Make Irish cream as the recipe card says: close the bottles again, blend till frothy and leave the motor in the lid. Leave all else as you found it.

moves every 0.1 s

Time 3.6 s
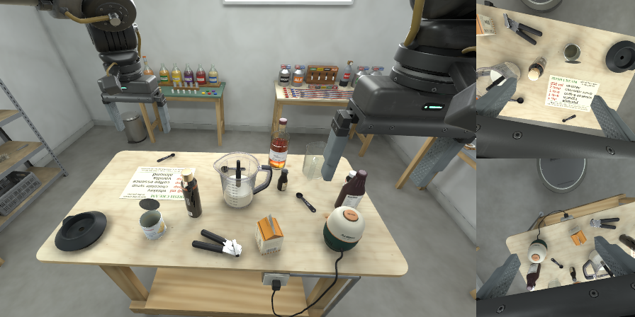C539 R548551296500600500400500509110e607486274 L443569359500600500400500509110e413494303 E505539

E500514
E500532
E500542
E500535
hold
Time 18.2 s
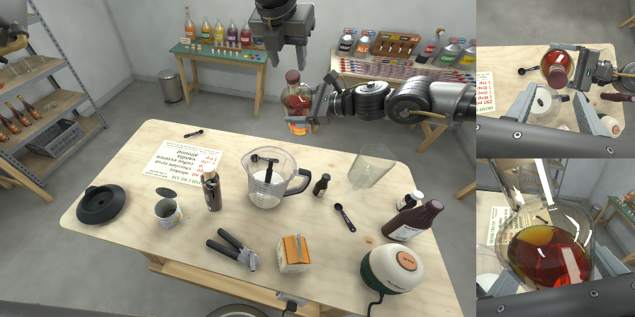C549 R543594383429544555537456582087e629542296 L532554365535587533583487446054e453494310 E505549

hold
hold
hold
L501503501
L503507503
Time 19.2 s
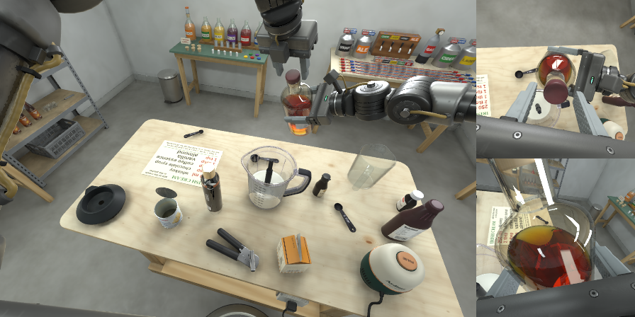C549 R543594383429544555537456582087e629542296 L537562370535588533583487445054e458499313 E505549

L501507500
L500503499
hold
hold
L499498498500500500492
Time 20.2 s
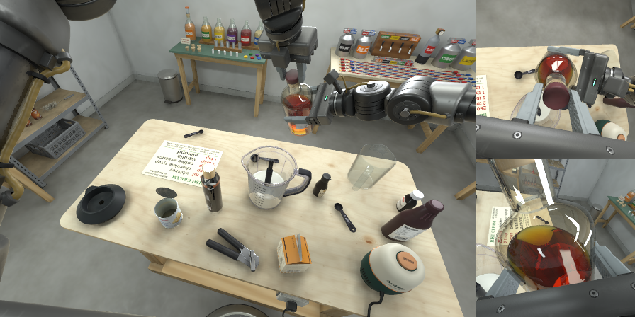C549 R543593383429544555537456582087e629542296 L537564370535588533583487446038e459501314 E505549

L500499498500500500492
hold
L499499498500500500492
hold
L499499498501500500492
hold
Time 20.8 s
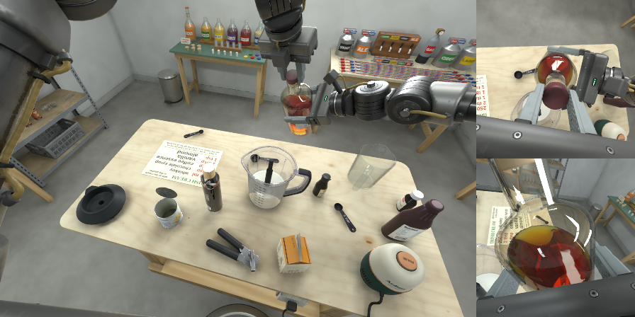C549 R543594383429544555536456582087e629542296 L537565370535588533583487445034e459501314 E505549

hold
L499499498500500500500
hold
L499498498
L498496497
L497493496
L496489494
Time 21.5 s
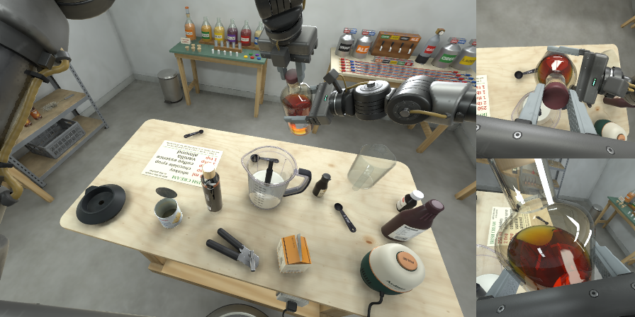C549 R543593383429543555536456582087e629542296 L537564370535588533583488445033e459500313 E505549

R501499498501500499500 L494486493
L493483492
L493482493
L496489494
L498495496
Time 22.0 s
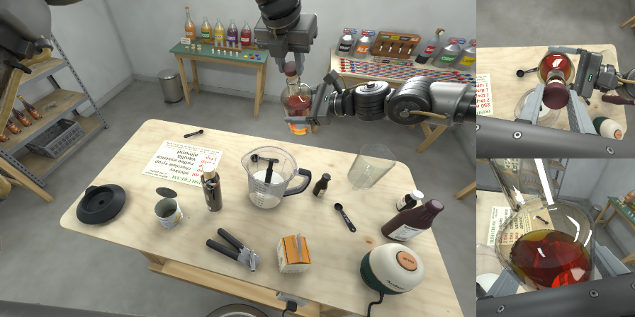C549 R543594383429544555536456582087e629542296 L535558368535588533583487445033e456497312 E505549

hold
hold
R500496498
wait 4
L498499498
hold
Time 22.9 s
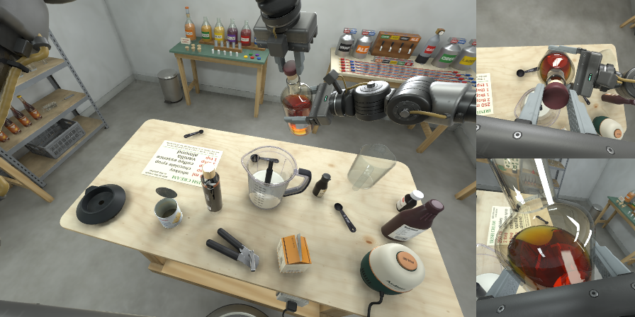C549 R543594383429544555536456582087e629542296 L534558368535588533583488445033e456497312 E505549

hold
hold
L497493495
L495488493
L494485492
L494486493
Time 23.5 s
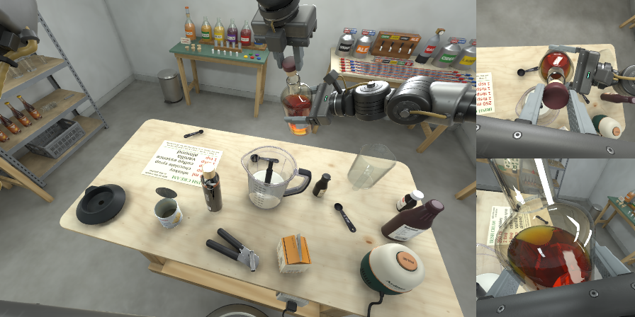C549 R543594383429544555536456582087e629542296 L533554366535588533583487445033e454495310 E505549

L495490495
L498496497
hold
hold
hold
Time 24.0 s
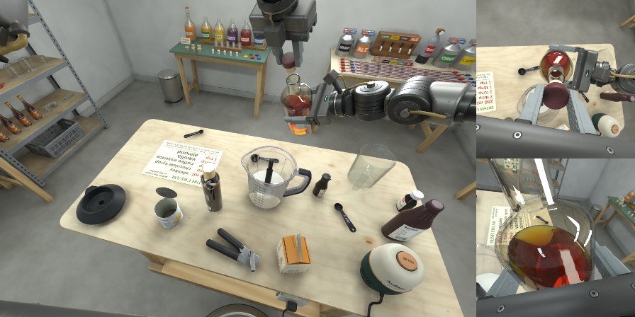C549 R543594383429544555536456582087e629542296 L532552366535588533583487445033e453493310 E505549

R496495491496500503500 L498482497
R492491482489501507500 L497464496
R485479469480501513500 L497454495501500500500
R480465459473502518500 L498458494
R476461450469502521500 L499472495
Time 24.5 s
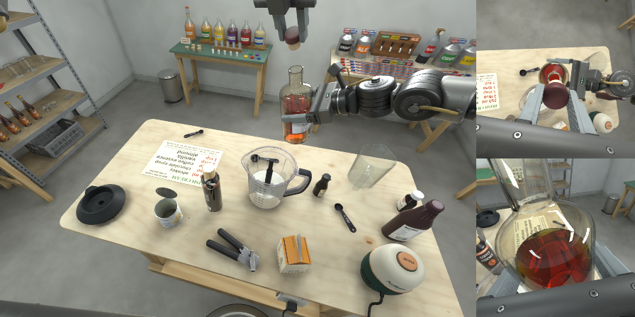C549 R538587373422544544543487589087e631541294 L532537365535587533583488445033e456487303 E505549

R475465445469503521500e515496485 L499488497501499500500
R476477441470502519500e515502485 L499499499
R476487438471502519500e515510485
R476503437474501517500e513519488
R478514439477501516500e511526490
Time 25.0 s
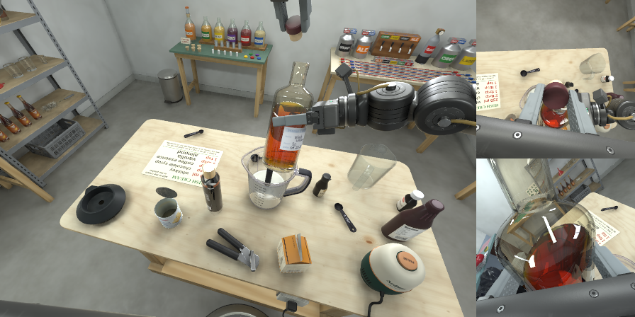C549 R526579344410534527541547578087e639544287 L531535365535587534583488446033e458486302 E505549

R480526443479501513500
R482535448481501512500
R484543457483501510500
R485551465485500509500
R486555474486500508500e489549500
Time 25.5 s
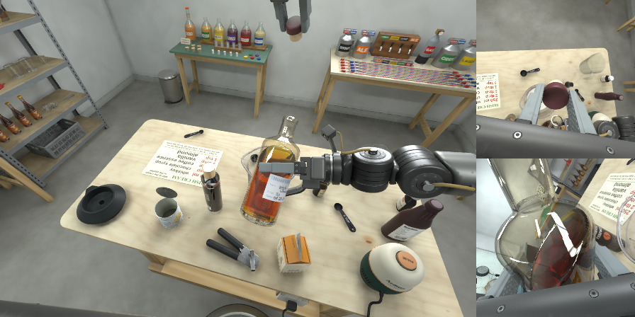C549 R517598322405522521531575559087e640565285 L531535365535587534583488446033e457486303 E505549

R488555482487500508500e487546500
R491537489485500508500e489534499
R493516492483500509500e493522498
R495498493482500509500e497511498
R497492492483500509500e499506498
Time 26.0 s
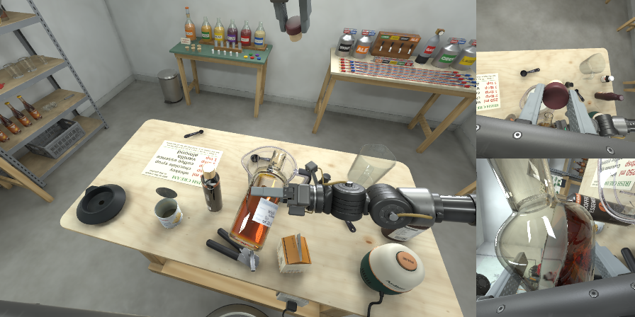C549 R512614316402513517519591537087e635580284 L531535365535587534583488446033e457486302 E505549

R498490494486500507500e500503498
R499492496490500505500e499502499
Re500501499
R500497499
hold
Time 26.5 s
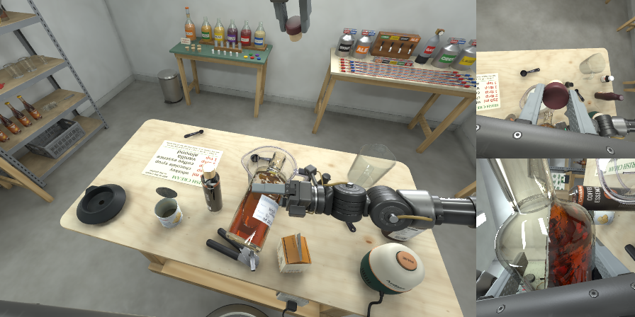C549 R512612315402509515513596525087e636581284 L531535365535587534583488446033e457486302 E505549

R499497499498500501500
hold
R500497499498500502500
hold
R500498499
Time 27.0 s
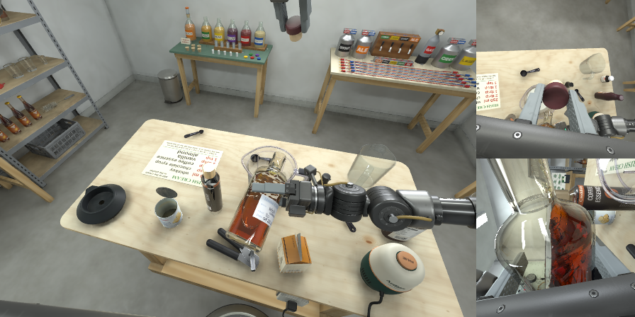C549 R512611315402508515512596524087e636581284 L532535365535587534583488446033e457486303 E505549

hold
hold
R498498499 L500500500
hold
hold
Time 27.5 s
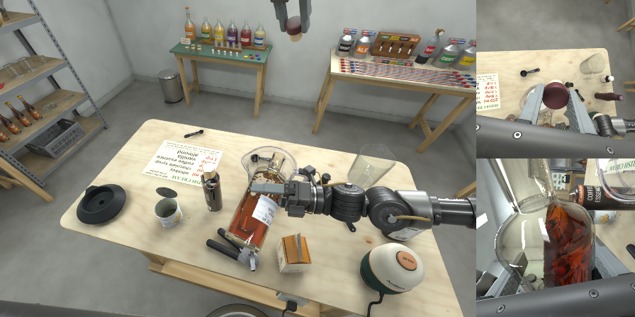C549 R511612315402508515512596524087e635582284 L532535365535587534583488446033e458486303 E505549

R500497499498500501500
hold
hold
hold
R499496498496500502500
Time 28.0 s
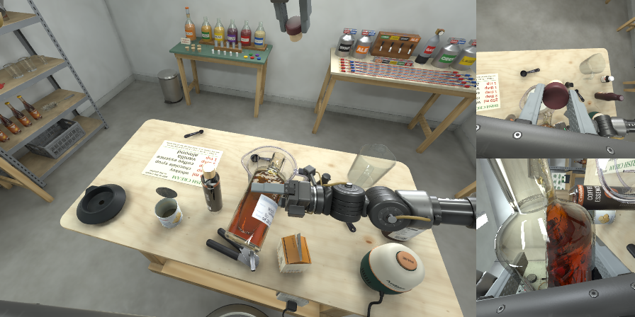C549 R511612315402508515512596524087e635582284 L532535365535587534583488446033e458486303 E505549

R499495498494500503500
R499494498493500504500
R499494498494500503500
R499494499495500503500
R500494499495500503500
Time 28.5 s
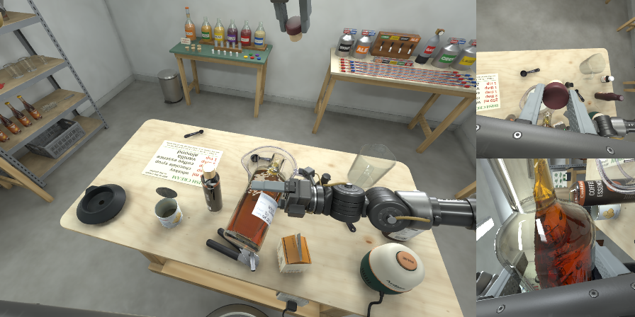C549 R511610314401506515508599515087e635582284 L532535365535587534583488446033e458486303 E505549

R500495499494500503500
R500494499494500503500
R499494499495500503500
R499494499495500503500
R500494499495500503500
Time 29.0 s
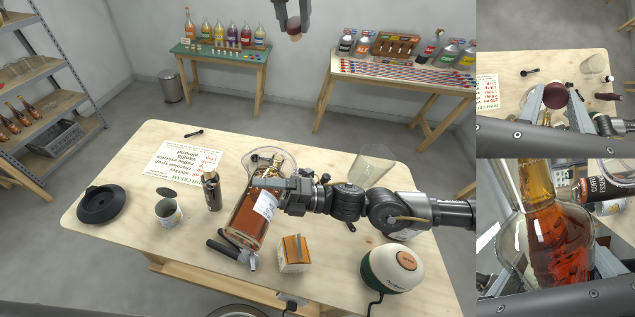C549 R511609314401503514504600508087e635583283 L532535365535587534583488446033e458486303 E505549

R500493499495500503500
R500492499494500503500
R499492499494500503500
hold
hold
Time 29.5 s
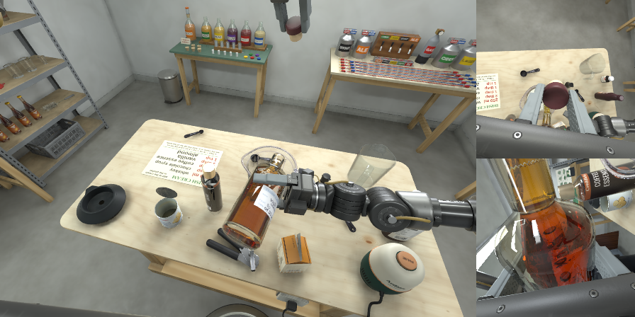C549 R511606315401500514500600500087e635583283 L532535365535587534583488446033e458486303 E505549

hold
hold
hold
hold
R500497499
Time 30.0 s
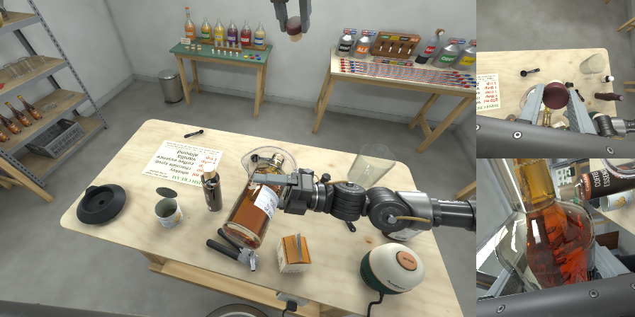C549 R511606315401500514500600500087e635583283 L532535365535587534583488446033e458486303 E505549

hold
hold
hold
hold
hold
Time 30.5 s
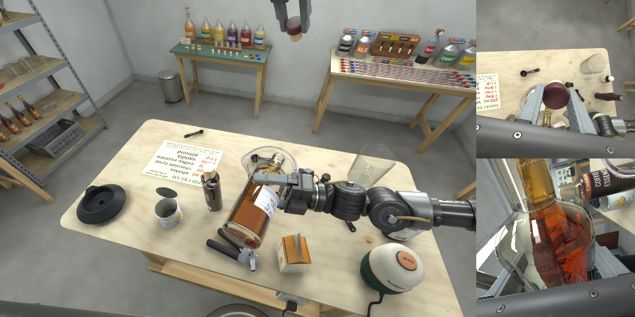C549 R511606315401500514500600500087e635583283 L532535365535587534583488446033e458486303 E505549

hold
hold
hold
hold
hold
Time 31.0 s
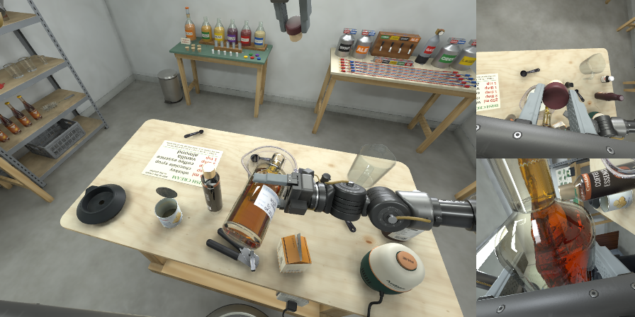C549 R511606315401500514500600500087e635583283 L532535365535587534583488446033e458486303 E505549

hold
hold
hold
hold
hold
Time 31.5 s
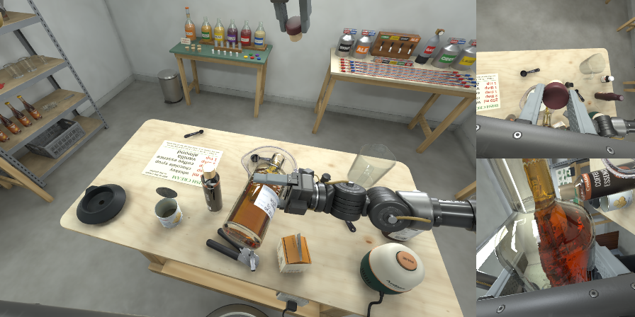C549 R511606315401500514500600500087e635583283 L532535365535587534583488446033e458486303 E505549

hold
hold
R500500499500500500500e500497502
R500501499501500499500
hold
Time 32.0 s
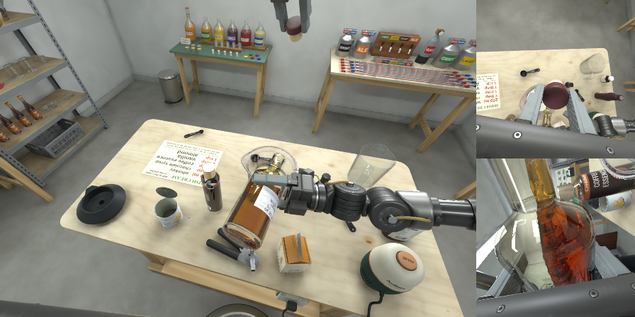C549 R511607315401501514501600502087e635582283 L532535365535587534583488446033e458486303 E505549

R499498499
R499498499500500501500
hold
hold
hold
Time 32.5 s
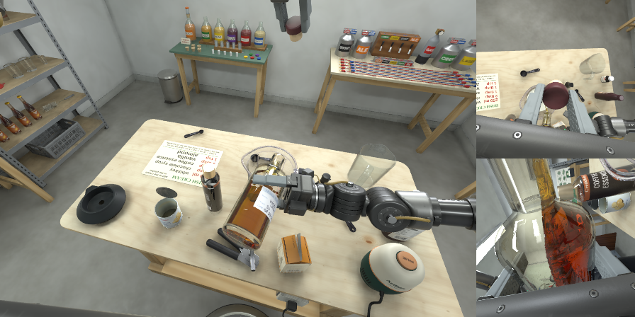C549 R511607315401501514501600503087e635583284 L532535365535587534583488446033e458486303 E505549

R500498499
hold
hold
hold
hold
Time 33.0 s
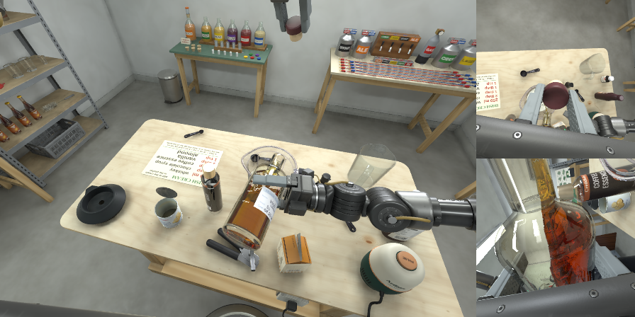C549 R511607314401501514501600503087e635583283 L532535365535587534583488446033e458486303 E505549

hold
hold
hold
R500501499501500499500
R500504499504500498500
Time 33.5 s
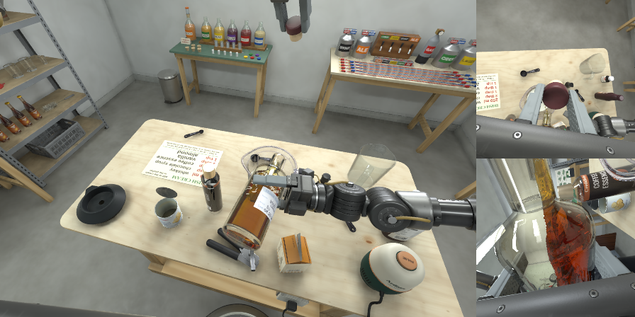C549 R511607314401502514502600504087e635583283 L532535365535587534583488446033e458486303 E505549

R500506499508500496500
R500507500511500495500
R500508501514500494500
R501509501514500493500
R501505501509500496500
